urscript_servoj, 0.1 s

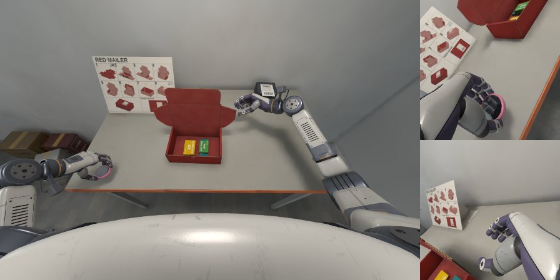R joints 31 35 -25 87 89 -52 20, 614 -136 941, -11 86 -50, 99 14 1, 45, tips 15 17 124, 21 77 126, 4 77 126, -13 78 121, -28 80 109. L joints -26 34 41 118 70 -82 -41, 339 443 857, 1 0 -100, -86 51 -1, 50, tips 15 -13 124, 21 -78 126, 4 -78 126, -12 -71 122, -27 -74 109. Torso joints 706. Base. Head 0 56. Camera 121 0 1406, 56 0 -83, 0 -100 0
servoj([0.5342, 0.6065, -0.4311, 1.5099, 1.5506, -0.9020, 0.3474]) # right
rq_move(135) # right
set_thumb([0.015, 0.017, 0.124]) # right
set_index([0.021, 0.077, 0.126]) # right
set_middle([0.004, 0.077, 0.126]) # right
set_ring([-0.013, 0.078, 0.121]) # right
set_little([-0.028, 0.080, 0.109]) # right
servoj([-0.4559, 0.5851, 0.7175, 2.0653, 1.2242, -1.4372, -0.7183]) # left
rq_move(123) # left
set_thumb([0.015, -0.013, 0.124]) # left
set_index([0.021, -0.078, 0.126]) # left
set_middle([0.004, -0.078, 0.126]) # left
set_ring([-0.012, -0.071, 0.122]) # left
set_little([-0.027, -0.074, 0.109]) # left
set_torso([0.706])
set_base([0.000, 0.000, 0.0000])
set_head([-0.0005, 0.9760])

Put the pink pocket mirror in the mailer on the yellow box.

servoj([0.5350, 0.6056, -0.4312, 1.5071, 1.5515, -0.9025, 0.3455]) # right
rq_move(134) # right
set_thumb([0.015, 0.016, 0.124]) # right
set_middle([0.004, 0.077, 0.125]) # right
servoj([-0.4240, 0.5983, 0.6750, 2.0798, 1.2003, -1.4358, -0.6712]) # left
rq_move(161) # left
set_thumb([0.016, -0.029, 0.122]) # left
set_index([0.021, -0.068, 0.124]) # left
set_middle([0.004, -0.071, 0.124]) # left
set_ring([-0.012, -0.072, 0.122]) # left
set_little([-0.028, -0.074, 0.109]) # left
set_base([0.000, 0.000, 0.0003])
set_head([-0.0020, 0.9759])
